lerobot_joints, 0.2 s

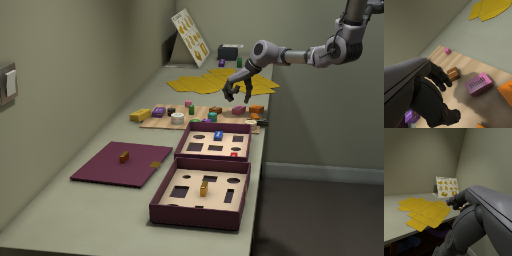R joints -18 10 137 20 -55 21, 432 -227 334, 38 42 -82, 92 -14 36, 96, tips 15 -12 123, 26 105 124, 5 106 125, -16 106 122, -40 102 103. L joints 8 -2 74 -24 -49 37, 520 296 84, 0 0 -100, -89 -45 0, 46, tips 15 -16 124, 23 -78 125, 5 -77 125, -11 -40 66, -27 -38 60. Torso joints 648. Base. Camera -1012 1609 676, 77 -55 -33, -58 -81 0
{"right_j1.pos": -18.1, "right_j2.pos": 10.2, "right_j3.pos": 136.9, "right_j4.pos": 19.8, "right_j5.pos": -55.0, "right_j6.pos": 20.7, "right_grip.pos": 100, "right_thumb_x.pos": 15.0, "right_thumb_y.pos": -12.1, "right_thumb_z.pos": 123.1, "right_index_x.pos": 25.9, "right_index_y.pos": 105.4, "right_index_z.pos": 124.4, "right_middle_x.pos": 5.0, "right_middle_y.pos": 106.3, "right_middle_z.pos": 125.3, "right_ring_x.pos": -16.1, "right_ring_y.pos": 106.2, "right_ring_z.pos": 121.7, "right_little_x.pos": -39.7, "right_little_y.pos": 102.0, "right_little_z.pos": 103.2, "left_j1.pos": 7.5, "left_j2.pos": -2.3, "left_j3.pos": 73.6, "left_j4.pos": -23.8, "left_j5.pos": -49.5, "left_j6.pos": 36.9, "left_grip.pos": 48, "left_thumb_x.pos": 14.5, "left_thumb_y.pos": -16.3, "left_thumb_z.pos": 124.3, "left_index_x.pos": 23.3, "left_index_y.pos": -77.5, "left_index_z.pos": 125.1, "left_middle_x.pos": 5.0, "left_middle_y.pos": -77.2, "left_middle_z.pos": 124.7, "left_ring_x.pos": -11.3, "left_ring_y.pos": -39.8, "left_ring_z.pos": 65.8, "left_little_x.pos": -27.1, "left_little_y.pos": -37.8, "left_little_z.pos": 59.5, "t1.pos": 648.3, "forward.pos": 0.0, "left.pos": 0.0, "turn_left.pos": 0.0}

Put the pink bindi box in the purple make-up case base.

{"right_j1.pos": -18.0, "right_j2.pos": 10.3, "right_j3.pos": 136.9, "right_j4.pos": 19.9, "right_j5.pos": -55.0, "right_j6.pos": 20.8, "right_grip.pos": 100, "right_thumb_x.pos": 15.0, "right_thumb_y.pos": -12.0, "right_thumb_z.pos": 123.1, "right_index_x.pos": 25.9, "right_index_y.pos": 105.4, "right_index_z.pos": 124.4, "right_middle_x.pos": 5.0, "right_middle_y.pos": 106.3, "right_middle_z.pos": 125.3, "right_ring_x.pos": -16.1, "right_ring_y.pos": 106.2, "right_ring_z.pos": 121.8, "right_little_x.pos": -39.7, "right_little_y.pos": 102.0, "right_little_z.pos": 103.2, "left_j1.pos": 12.8, "left_j2.pos": -4.9, "left_j3.pos": 65.3, "left_j4.pos": -27.3, "left_j5.pos": -46.6, "left_j6.pos": 38.0, "left_grip.pos": 48, "left_thumb_x.pos": 14.6, "left_thumb_y.pos": -16.2, "left_thumb_z.pos": 124.3, "left_index_x.pos": 23.4, "left_index_y.pos": -77.6, "left_index_z.pos": 125.1, "left_middle_x.pos": 5.0, "left_middle_y.pos": -77.3, "left_middle_z.pos": 124.7, "left_ring_x.pos": -11.3, "left_ring_y.pos": -39.8, "left_ring_z.pos": 65.9, "left_little_x.pos": -27.1, "left_little_y.pos": -37.8, "left_little_z.pos": 59.0, "t1.pos": 648.3, "forward.pos": 0.2, "left.pos": -0.1, "turn_left.pos": 0.0}
